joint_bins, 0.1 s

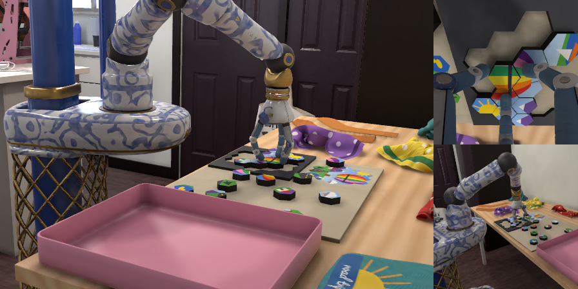R joints -123 -62 -113 113 -69 59 -91, 484 -61 39, 1 1 -100, -70 71 0, 51, tips 0 -34 147, 29 17 147, -29 17 146. Torso joints 534. Base. Camera 565 -1330 382, -18 95 -24, 98 19 3

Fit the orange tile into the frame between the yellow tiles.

129 129 130 128 130 129 127 92 128 128 128 128 128 128 128 128 128 128 128 128 128
